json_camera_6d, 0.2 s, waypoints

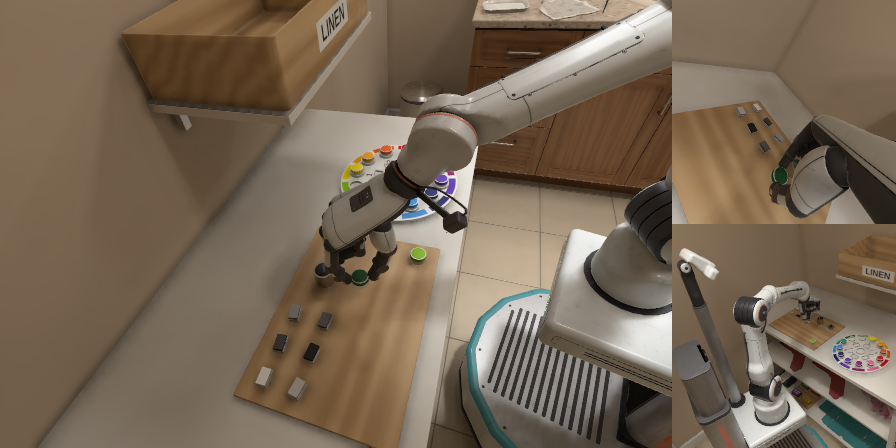R 43 90 669, 10 69 72, -99 14 1, 13, tips 21 42 176, 22 91 178, 9 63 89, -14 59 80, -31 59 72. Camera 1438, -11 -68 -72
{"arm": {"position": [0.043, 0.090, 0.669], "rotation": [0.094, 0.709, -0.699, -0.990, 0.139, 0.007], "gripper": 0.013, "thumb": [0.021, 0.042, 0.176], "index": [0.022, 0.091, 0.178], "middle": [0.009, 0.063, 0.089], "ring": [-0.014, 0.059, 0.080], "little": [-0.031, 0.059, 0.072]}}

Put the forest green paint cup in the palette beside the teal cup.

{"arm": {"position": [0.047, 0.047, 0.704], "rotation": [0.079, 0.714, -0.696, -0.991, 0.130, 0.021], "gripper": 0.000, "thumb": [0.022, 0.051, 0.174], "index": [0.023, 0.083, 0.176], "middle": [0.009, 0.064, 0.089], "ring": [-0.015, 0.061, 0.079], "little": [-0.030, 0.059, 0.072]}}
